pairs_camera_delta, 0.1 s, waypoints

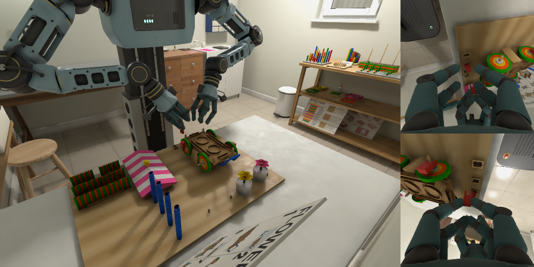R -59 -39 720, 58 65 50, -55 -14 82, 9, tips 19 -12 129, 19 13 131, -19 5 127, -19 -5 128. L 3 -56 782, -28 96 -4, 55 12 -82, 25, tips 18 20 131, 19 -21 131, -19 -20 131, -19 21 131. Base. Camera 429, 0 -86 -51

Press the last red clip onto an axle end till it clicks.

R: position x=+6 y=-4 z=-94 rotation rx=-0.4 ry=+0.0 rz=-0.4 grip=-9 thumb thumb_x=+0 thumb_y=+22 thumb_z=-11 index index_x=+0 index_y=-35 index_z=-23 middle middle_x=+0 middle_y=-27 middle_z=-19 ring ring_x=+0 ring_y=+27 ring_z=-20 | L: position x=-37 y=+16 z=-23 rotation rx=+0.2 ry=+0.0 rz=+0.0 grip=+1 thumb thumb_x=+0 thumb_y=+0 thumb_z=+0 index index_x=+0 index_y=+0 index_z=+0 middle middle_x=+0 middle_y=+0 middle_z=+0 ring ring_x=+0 ring_y=-1 ring_z=-1 | base forward=+0 left=+0 turn_left=+0.0
